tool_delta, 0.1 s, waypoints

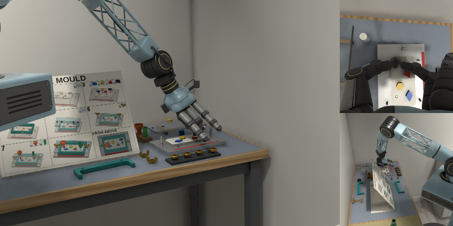R 79 357 1361, 47 88 13, 38 -6 -92, 20, tips 0 -23 157, 30 123 159, 0 21 160, -30 125 157. Camera 1198, -1 21 98, 100 5 0

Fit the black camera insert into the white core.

R495499510501500497501t500500500i500502498m500500500r500500500
